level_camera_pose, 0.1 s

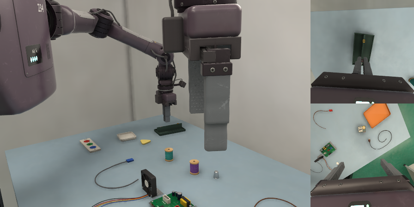R 52 108 319, 0 100 0, 1 0 -100, 110. L 31 408 1215, 0 100 0, 40 0 -91, 6. Base. Camera 1269, -1 27 96, 100 5 0
R513527330500600500501500400110 L508602554500600500540500409006 B500500500

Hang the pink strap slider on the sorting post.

L497600548500600500540500409005
